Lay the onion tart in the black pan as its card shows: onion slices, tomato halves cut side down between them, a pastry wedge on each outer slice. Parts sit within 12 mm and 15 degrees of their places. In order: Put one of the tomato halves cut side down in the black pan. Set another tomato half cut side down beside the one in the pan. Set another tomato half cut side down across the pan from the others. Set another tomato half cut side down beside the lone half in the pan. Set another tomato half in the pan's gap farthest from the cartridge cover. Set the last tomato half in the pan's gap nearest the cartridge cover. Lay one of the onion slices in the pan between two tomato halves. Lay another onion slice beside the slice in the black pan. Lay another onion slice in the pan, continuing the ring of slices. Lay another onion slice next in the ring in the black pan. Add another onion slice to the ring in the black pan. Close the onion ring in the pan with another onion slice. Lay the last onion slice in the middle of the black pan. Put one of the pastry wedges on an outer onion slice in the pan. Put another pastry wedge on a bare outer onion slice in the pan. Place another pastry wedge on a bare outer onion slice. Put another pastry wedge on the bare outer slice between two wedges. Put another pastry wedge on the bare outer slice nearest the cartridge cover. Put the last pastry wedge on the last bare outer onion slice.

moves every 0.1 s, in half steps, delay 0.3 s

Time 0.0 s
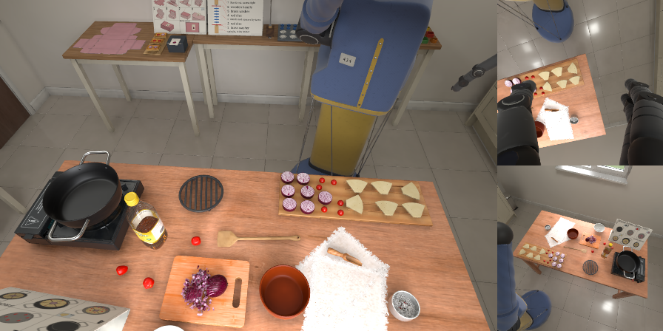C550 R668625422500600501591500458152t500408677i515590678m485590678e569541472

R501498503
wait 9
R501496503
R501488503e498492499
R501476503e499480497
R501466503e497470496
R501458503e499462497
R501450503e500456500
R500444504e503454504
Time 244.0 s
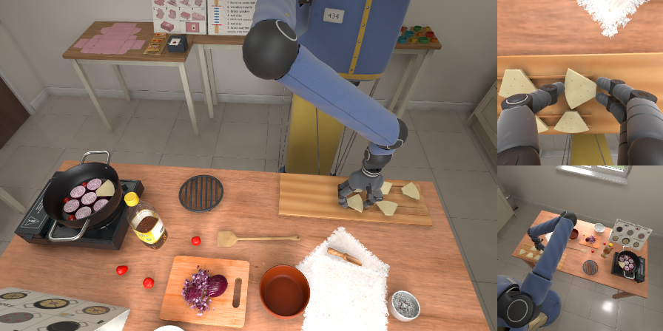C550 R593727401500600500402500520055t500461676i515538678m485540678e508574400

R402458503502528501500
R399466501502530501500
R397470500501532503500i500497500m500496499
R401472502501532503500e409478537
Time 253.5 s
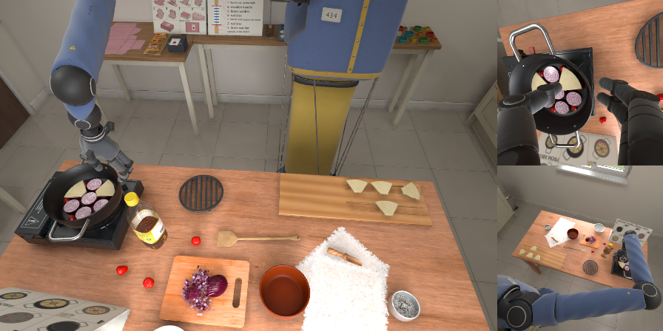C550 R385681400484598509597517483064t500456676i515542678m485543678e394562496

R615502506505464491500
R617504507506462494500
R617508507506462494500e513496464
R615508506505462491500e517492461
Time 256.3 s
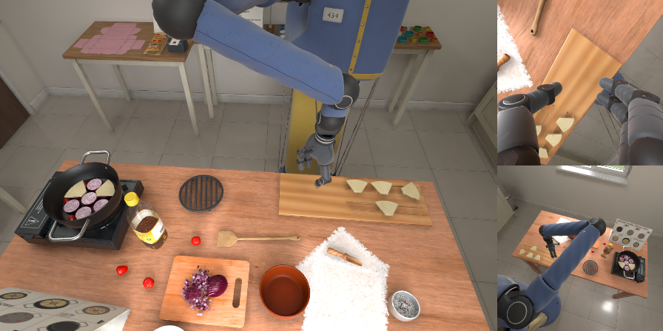C550 R555701411494600504452494587064t500456676i515542678m485543678e469562412

R612518509500460496500e595520468
R612518509499462497500
R610518508499464497500
R610518508499464497500
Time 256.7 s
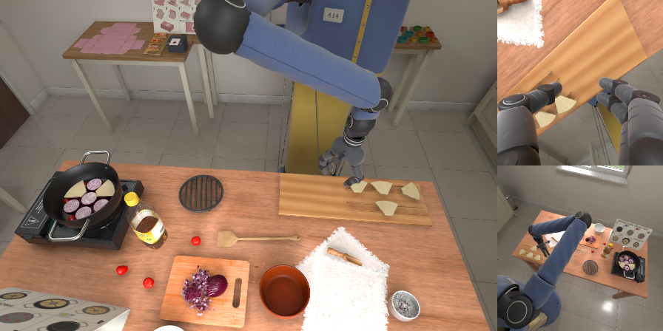C550 R579705413496600503427495568064t500456676i515542678m485543678e492566404

R612520509499464497500
R612520509499466497500e602518490
R612520507497466496500e601516494
R612518507497468496500e603518500
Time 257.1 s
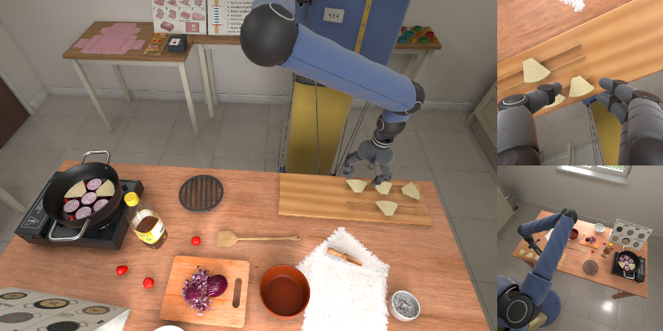C550 R603710415497600502411496545064t500456676i515542678m485543678e516570399

R612520509499470497500e597520503
R610520508499472497500e596522507
R601518508499474497500e588518510
R584514505497476496500e572520510
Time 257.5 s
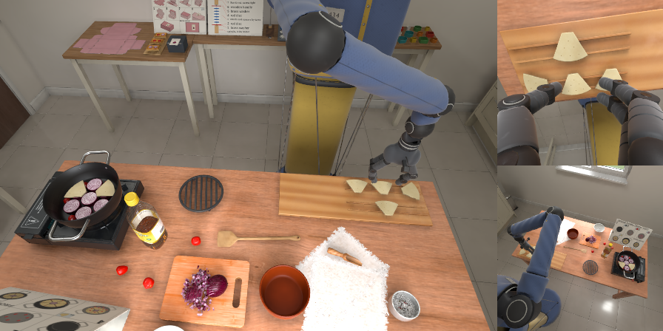C550 R627715416498600501402498521064t500456676i515542678m485543678e540574399

R559510505497476496500e536540506
R538506505499478497500e509554496
R520504504498484499500e499546497
Re497516496
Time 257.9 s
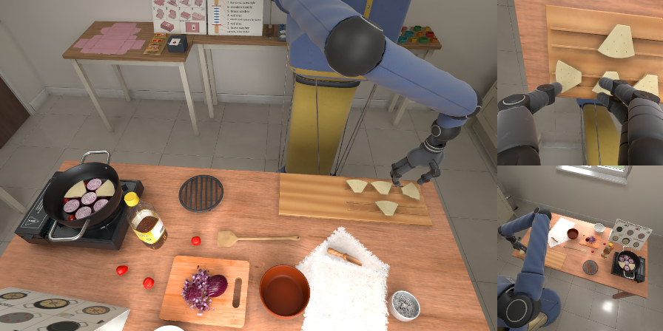C550 R647718417499600501400499502064t500456676i515542678m485543678e556579401

hold
hold
hold
hold
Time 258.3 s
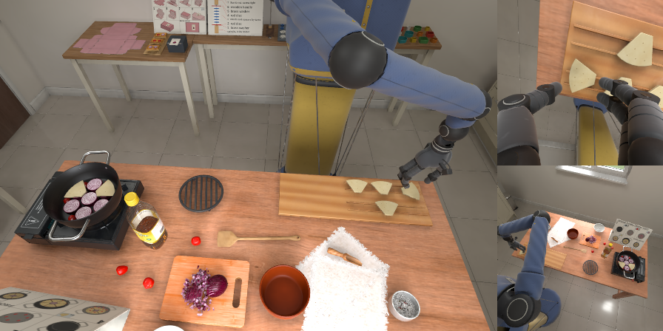C550 R651720418500600500400500492064t500456676i515542678m485543678e556585401

hold
hold
R497500501
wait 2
R499498502
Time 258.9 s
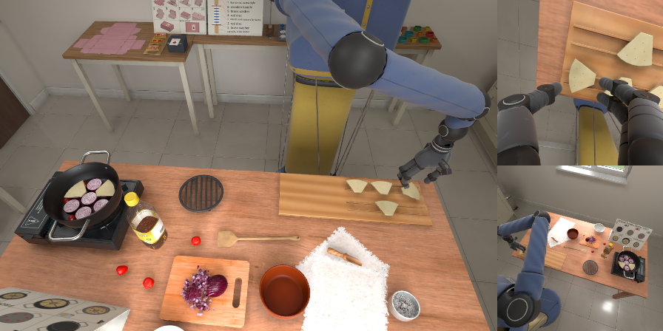C550 R651720418500600500400500492064t500456676i515542678m485543678e556585401

hold
Rt500497500i500503500m500503500
R498510499t500496500i500504500m500504500
R497526496
R497534496500498500500e479568497
R498536499e480570498
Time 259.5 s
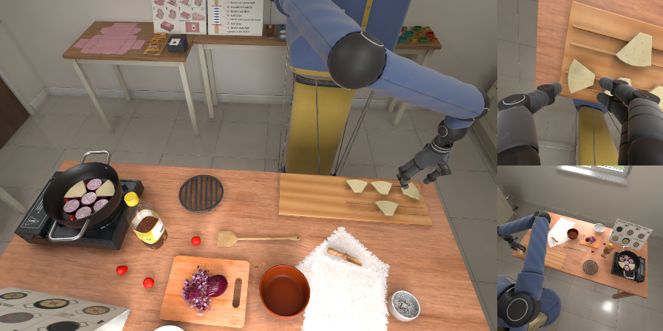C550 R651720417500600500400500492067t500455676i515544678m485544678e556585401

R497534501e488544500
R499528502e499522502
R501520503
R501510503
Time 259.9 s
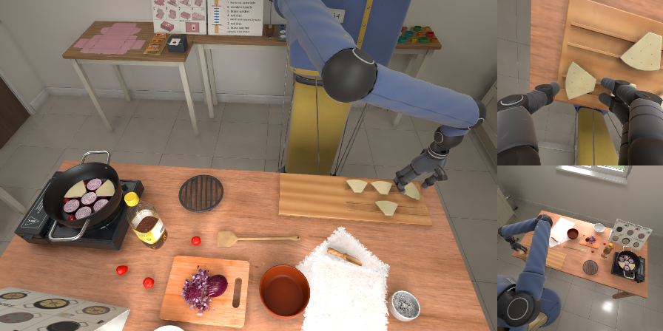C550 R650728416500600500400500491071t500452676i515546678m485546678e554596401

R501504503
hold
hold
R499500502t500507500i500494500m500494500
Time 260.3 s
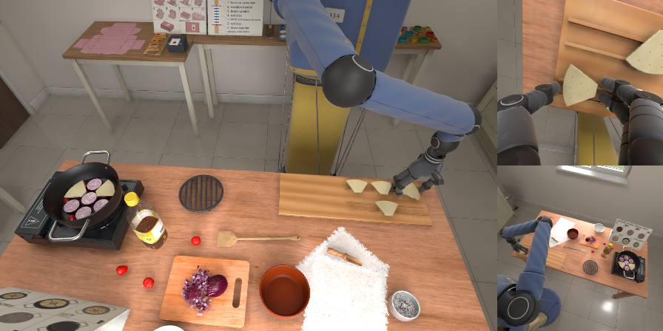C550 R650732416500600500400500491071t500452676i515546678m485546678e554598401

Rt500512500i500488500m500488500
R501498503t500512500i500488500
Rt500501500i500500501m500500501
Rt500502499i500500499m500501500
hold
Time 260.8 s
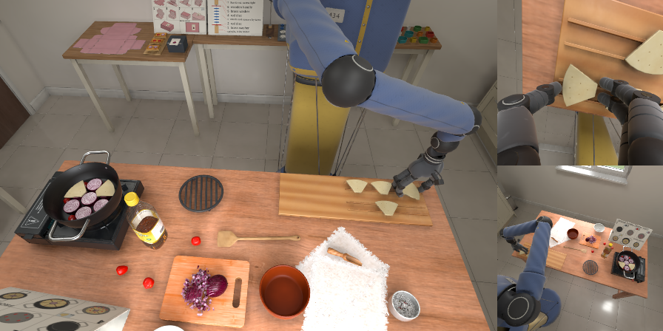C550 R650731416500600500400500491059t500458677i515540678m485540678e554598401

Rt500505499i500496499m500498499
Rm500498500
hold
Ri500497500
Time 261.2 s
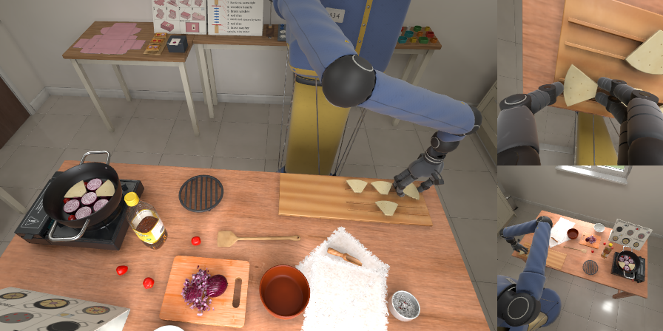C550 R650732416500600500400500491058t500459676i515539677m485540678e554598401

Rm500498500
R501490503
R501478503
R499458502498504499500
R495442502498508499500
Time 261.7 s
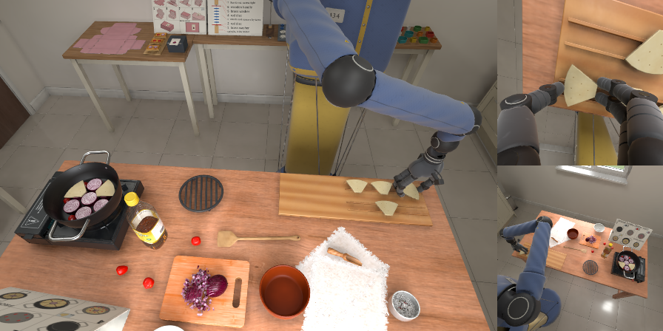C550 R650731416500600500400500491056t500460676i515539678m485539678e554598401

R468434500500508500500
R437436502500508500500
R410448501498510499500
R397460500500510500500
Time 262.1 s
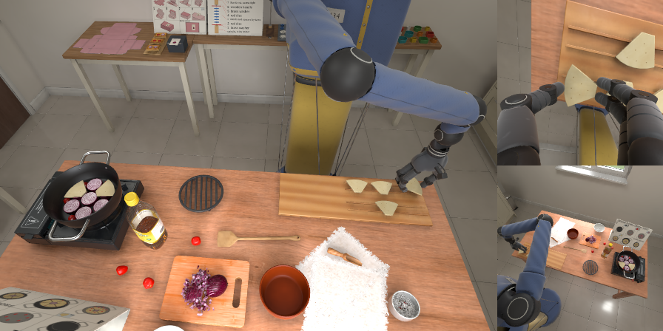C550 R648720416500600499400500496056t500460676i515539678m485539678e550591400

R393470500500512500500
R391474499500512500500
R393476500499512502500t500503500i500497500m500497500
R393476500499512502500
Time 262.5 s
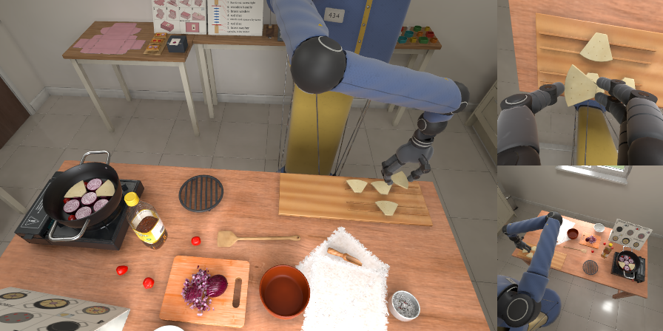C550 R627711416501600498400501504056t500461676i515538678m485539678e528584398

R394478501499514502500e394478515
R394480501500514500500t500504500i500497500e388476521
R393480500500514500500
R395478499499514502500i500496499m500497499
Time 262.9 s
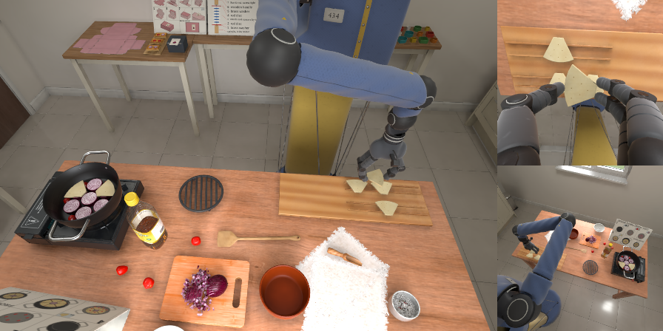C550 R603706415501600496401502513055t500461676i515538678m485538678e504579400

R393480500499516502500
R393480500499516502500
R395480499500516500500e386480549
R395480499500516500500e389480556
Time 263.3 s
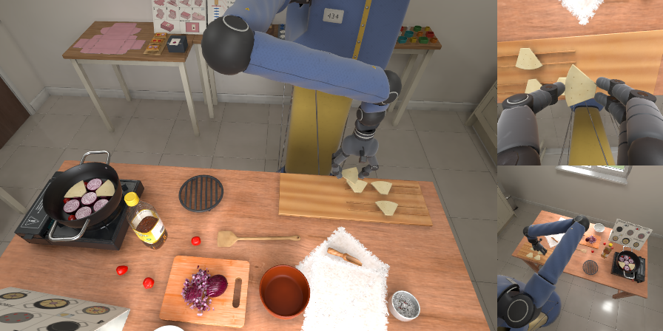C550 R579702414501600495403503524053t500461677i515537678m485538678e479575406

R394482501497516501500e391486561
R392482502497516501500e386492570
R393478500498518499500e391488577
R394482501500518500500e393490583
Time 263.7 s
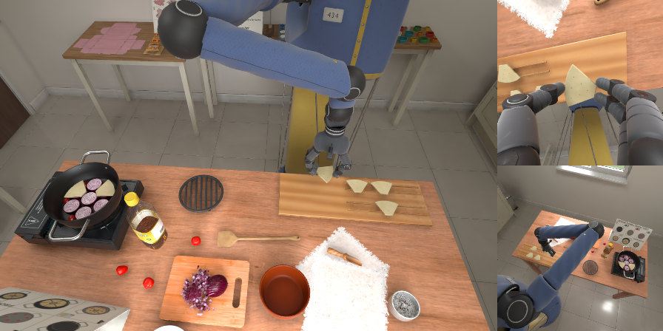C550 R555698414502600494407504536053t500461677i515537678m485537677e455571418

R394482501500518500500e396492589
R394482498497518501500e400494594
R393482500497518501500e407496597
R394482501498518499500e411500604
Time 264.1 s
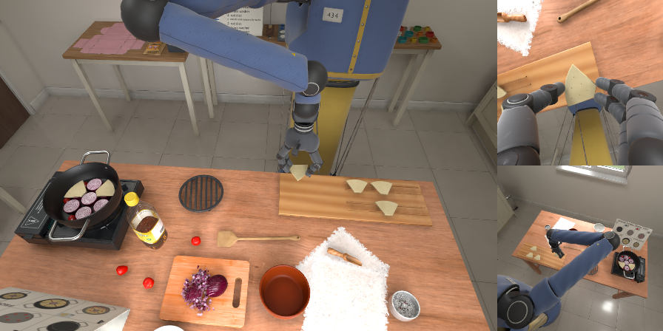C550 R531695413502600493412505548053t500462677i515537678m485537677e432568435

R393480500498518499500e415500608
R394482501498518499500t500504499e425504607
R394484498498518499500e435506606
R394482498497518501500
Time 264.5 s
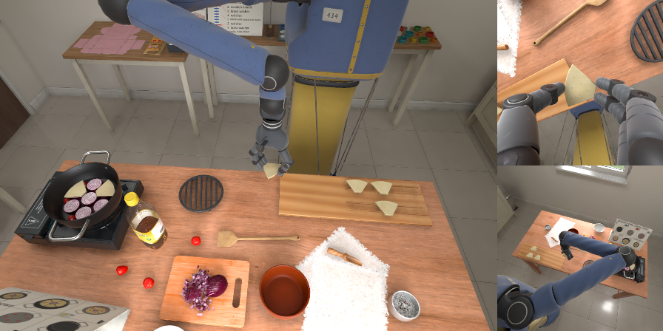C550 R508691412502600491420507559053t500462677i515536678m485537677e412567457

R394482498497518501500
R395484497498518499500
R393484496498518499500e460512597
R395484497498518499500e469510590
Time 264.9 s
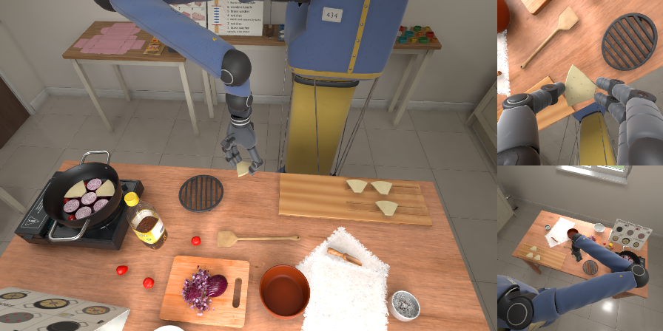C550 R484688411502599489428509569052t500462676i515537678m485537677e399569480

R395484495498516499500e472514585
R395484492498516499500e475518578
R395484492498518499500e482514570
R395488492498518499500e485512565
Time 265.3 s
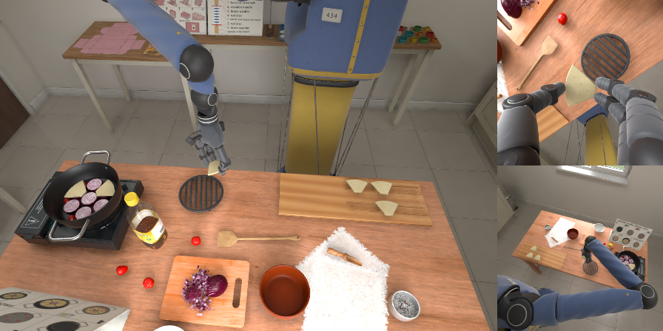C550 R460685410503599488438511578052t500462676i515536678m485537677e391571500

R394484489497516501500
R395484488497516501500
R396488486498516499500
R395488483498516499500
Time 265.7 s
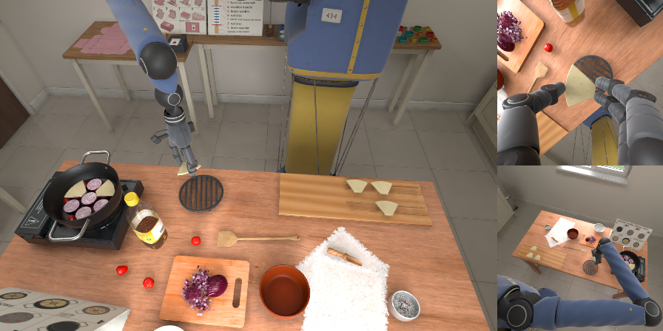C550 R436682407503599486449513585052t500462676i515536678m485537677e388574514

R395490483498516499500e498502517
R396490481498516499500
R397488480497514501500
R396490477497514501500
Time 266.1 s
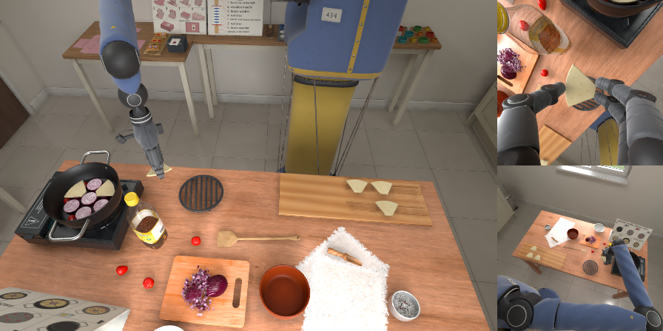C550 R412681403503599485460515590052t500462676i515536678m485537677e387576520

R399494472497514501500
R399496467498514499500e506492464
R400496461498514499500
R403496456497512501500
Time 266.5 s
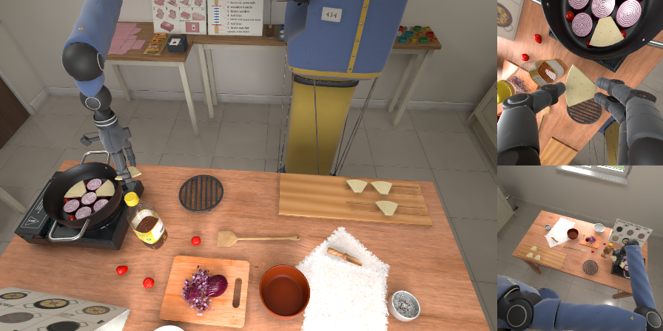C550 R389680397503599483470517594052t500462676i515536678m485537677e387576519

R408502452497512501500
R413504447497512501500
R430506448497510501500
R450506454499508502500
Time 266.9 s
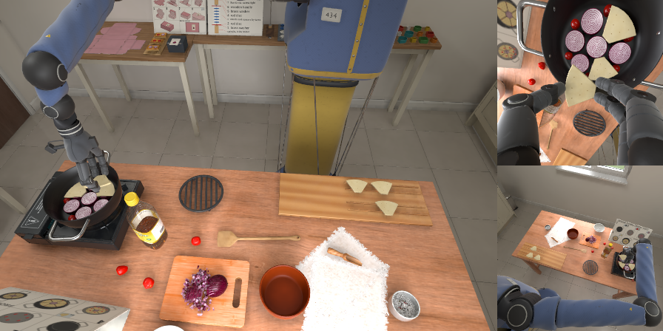C550 R367680387504598482479518596052t500462676i515536678m485537677e389574508

R468504466499508502500
R483500477496508503500
R495498488496506503500
hold
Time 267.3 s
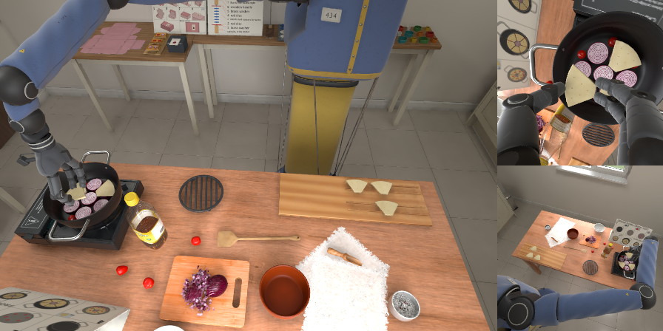C550 R354683377504598482486519597052t500462676i515536678m485537677e393575493

hold
hold
R504496502
hold
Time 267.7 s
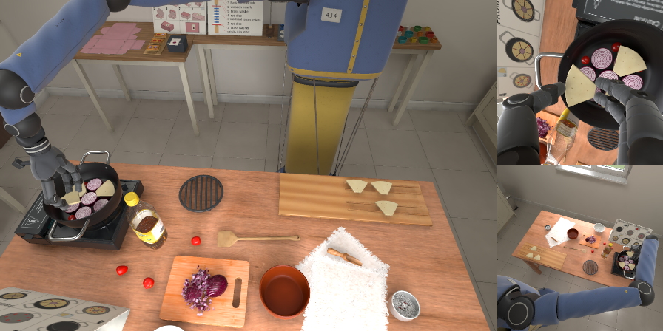C550 R353683375503598480488520597052t500462676i515536678m485537677e393575492

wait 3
R507494504e506494485
Re506494485
hold
hold
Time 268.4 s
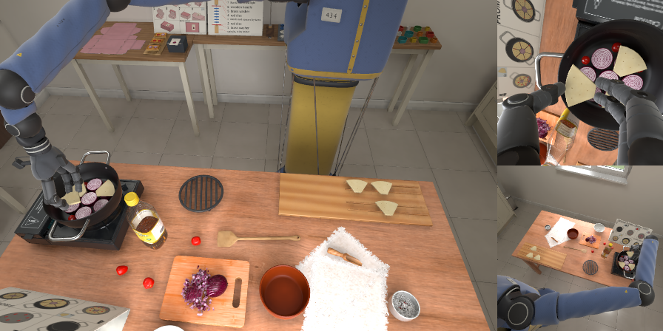C550 R353683375503598480488520597052t500462676i515536678m485537677e393574493

R503514504
R502534505
R501542507502500501500
R500542504
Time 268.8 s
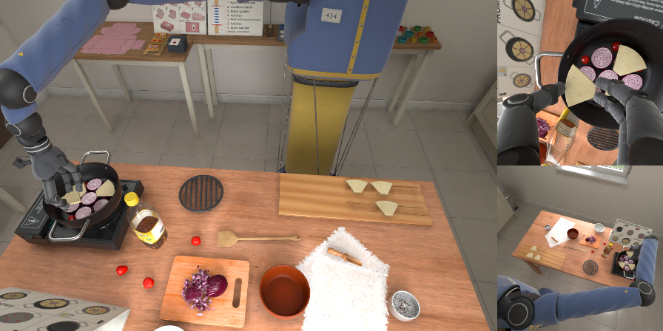C550 R354683375503598480488520597052t500462676i515536678m485537677e393574493

R501540503
R502540505
R503530504
R505520503
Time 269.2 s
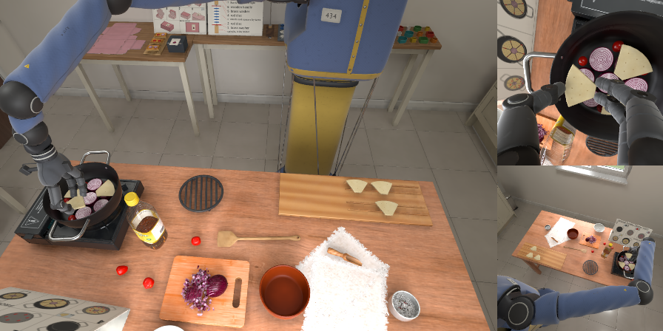C550 R353693376502598481488519597052t500462676i515536678m485537677e394578490

R505510503
R504504502
hold
R504496502
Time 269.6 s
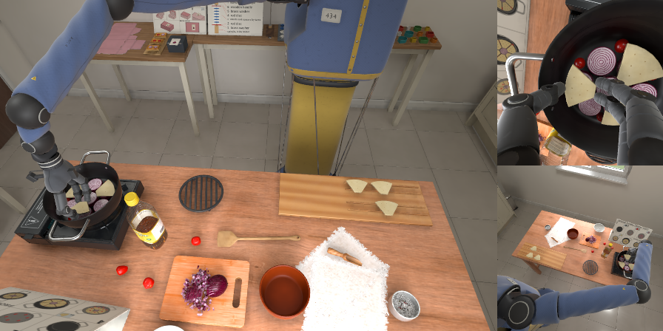C550 R353700376502598481488519597052t500462676i515536678m485537677e394581490

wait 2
Rt500502500i500499500m500499500
Rt500499500i500499500m500499500
Rt500498500i500502500m500502500
Rt500497500i500503500m500503500
Rt500497500i500505500m500505500
Rt500496500
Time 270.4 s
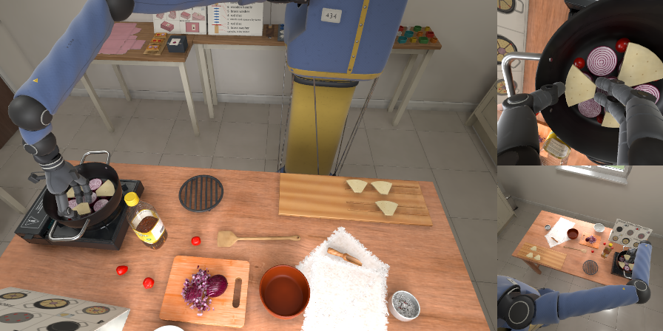C550 R353700376502598481488519597053t500461677i515537678m485537678e394581490

Ri500503500
hold
Rt500499500
Rt500499500
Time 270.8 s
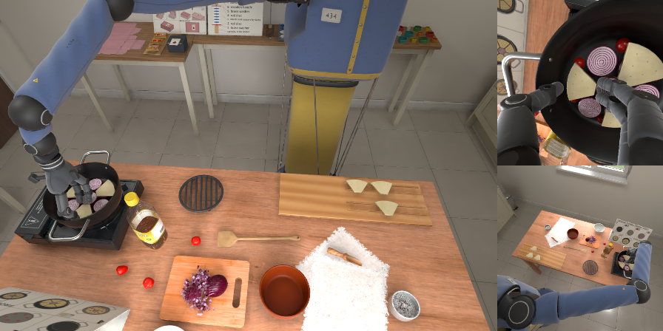C550 R353700376502598481488519597062t500457677i515541678m485542677e394581490

R503492504i500501501m500501501
R503484504
R503470511
R502452522
R517442535501504498500
R547440544501512498500
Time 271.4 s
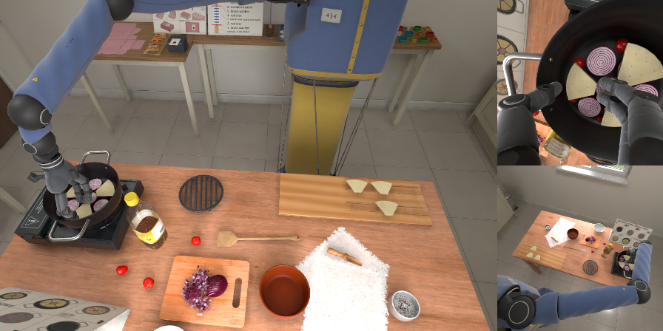C550 R353699376502598481488519597065t500456677i515543678m485543678e393580492

R573450550502518496500
R590462548503520495500
R599472543503522495500e490498547
R602478538503522495500
